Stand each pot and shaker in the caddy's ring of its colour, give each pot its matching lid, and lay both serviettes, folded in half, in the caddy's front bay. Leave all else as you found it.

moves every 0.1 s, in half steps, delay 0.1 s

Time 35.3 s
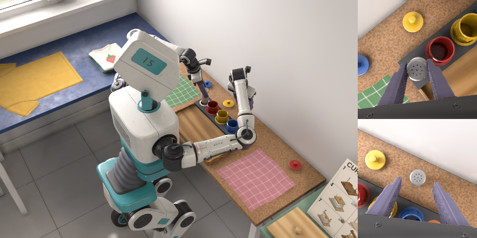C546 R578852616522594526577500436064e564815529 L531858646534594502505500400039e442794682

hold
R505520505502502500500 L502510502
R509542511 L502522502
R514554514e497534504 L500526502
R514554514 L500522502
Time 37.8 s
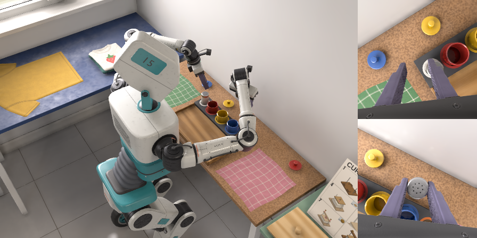C546 R579846609521593529580500440039e567814519 L531851661534594507522499403044e437793683

R476504404498482500500e512504404 L498504593500466502500
R476510408498482500500e504498401 L499508585502468500500
R480528424498486502500e499516413 L499528571502476500500
R485548443498490502500 L499546555502484500500
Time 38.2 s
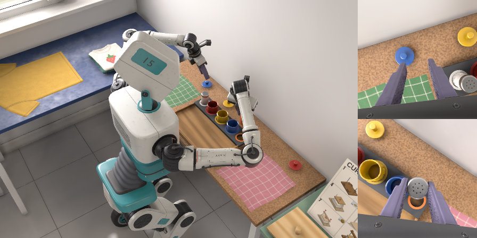C546 R573847589518593531587499451039e568816498 L531853681531594515545499411044e436795683

R492552469 L500550532
R497542488 L500542512500498500500
R498524498 L500524502
L500508500
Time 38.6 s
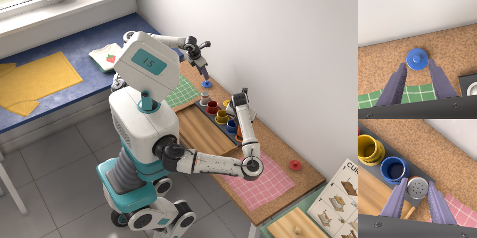C546 R571857583516594531589500454039e567821493 L531863687530594516550499413044e436798684

hold
hold
R502512502 L506516503
R504522501 L511534507502498500500
